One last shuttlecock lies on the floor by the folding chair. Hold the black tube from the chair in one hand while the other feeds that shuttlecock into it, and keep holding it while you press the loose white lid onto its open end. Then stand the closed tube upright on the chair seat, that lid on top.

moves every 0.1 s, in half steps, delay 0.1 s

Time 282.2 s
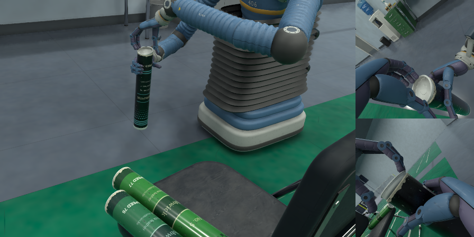C530 R481641615535494407407504465064t511503644i523584642m507581642r491585637e520660787 L479622616494600507591509459080t515506642i523410642m506411642r490410637e592577517

hold
Rt501512502i499488498m500499500r500499500
hold
hold
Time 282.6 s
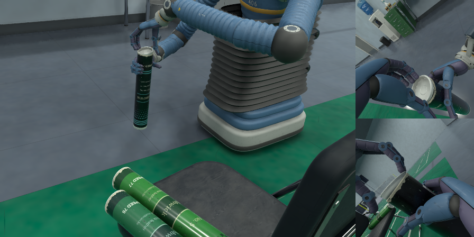C530 R481641615535494407407504465064t511504644i523584641m507581642r491585637e520660787 L479622616494600507591508459080t515506642i523411642m506411642r490410637e592576517

hold
L503500500i499502500
hold
L503500500
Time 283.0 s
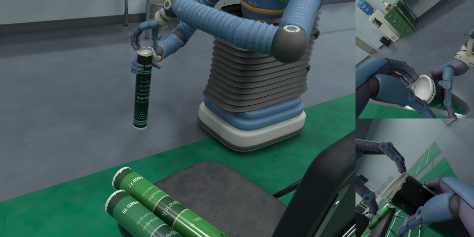C530 R481641615535494407407504465062t510505645i523584641m507581642r491585637e520660787 L479622616494600507591509459080t515506642i523410642m506411642r490410637e592576517

L501500502
hold
L503500500i500503501
hold
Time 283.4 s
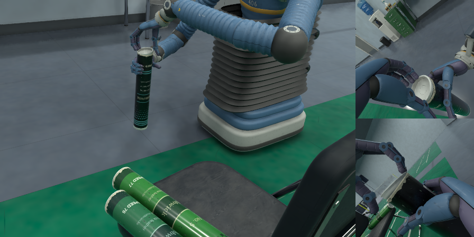C530 R481641614535494407407504465062t510505645i523584641m507581642r491585637e520660787 L479622616494600507591509459080t515506642i523410642m506410642r490410637e592576517

Lm499501500
Lm500501500
Lt500504500i499500500m500496500r500496500
L500496500t500506502i499498500m500495500r500495500
L500492500499498498500i499498500
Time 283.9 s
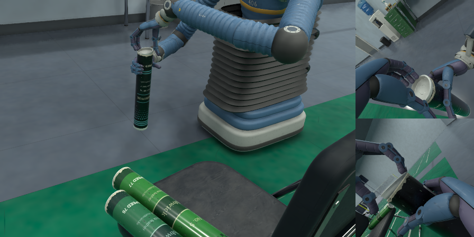C530 R481641614535493407407504465062t510505645i523584641m507581642r491585637e520660787 L479622616494600508591509459082t515507642i523409643m506410642r490409637e592576517

L501488502499496498500i500498499
L500488503499490498500
L497490503500484497500i501499500
L495492504502480499500
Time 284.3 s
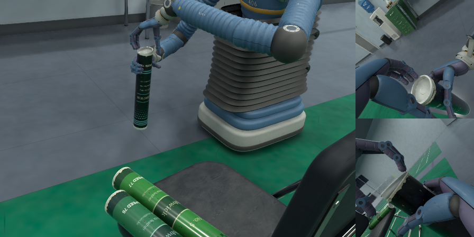C530 R481640615535494407407504465062t510505645i523584641m507581642r491585637e520660787 L479621616494600507593508463090t515512644i522407642m506406642r490405637e591576517

L497492503500478500500
L498494504499478498500
L495494504500478497500
L495494504500476497500
